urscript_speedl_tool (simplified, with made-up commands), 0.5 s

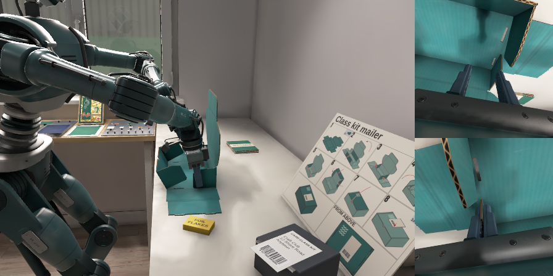R -18 417 891, 17 98 2, -14 1 99, 3. L -76 350 1096, 42 91 2, -9 2 100, 45. Base. Camera 441, 1 29 96, 100 -2 0

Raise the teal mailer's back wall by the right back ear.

right: speedl(in_tool([-0.001, 0.000, 0.000, 0.00, -0.01, 0.00]), a=5)
right: rq_move(244)
left: speedl(in_tool([0.028, 0.043, 0.055, 0.01, -0.40, 0.00]), a=5)
left: rq_move(152)
set_base([0.000, 0.000, 0.000])
